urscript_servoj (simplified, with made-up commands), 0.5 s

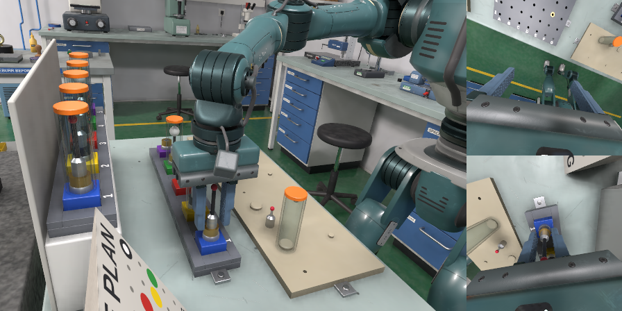R joints 85 2 -100 43 -86 80 139, 595 -45 921, -1 0 -100, 99 -14 -1, 28. L joints -25 130 41 116 126 -82 47, 371 251 1159, 0 0 -100, 0 -100 0, 110. Torso joints 440. Base. Camera 794 304 1213, -49 -76 -42, -86 51 8
right: servoj([1.4786, 0.0413, -1.7384, 0.7458, -1.5005, 1.3917, 2.4192])
right: rq_move(189)
left: servoj([-0.4446, 2.2736, 0.7200, 2.0321, 2.1976, -1.4276, 0.8170])
left: rq_move(0)
set_torso([0.440])
set_base([0.000, 0.000, 0.0000])

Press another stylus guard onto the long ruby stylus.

right: servoj([1.5263, 0.0606, -1.7241, 0.7876, -1.4872, 1.4310, 2.4389])
right: rq_move(129)
left: servoj([-0.4438, 2.2729, 0.7199, 2.0329, 2.1975, -1.4276, 0.8174])
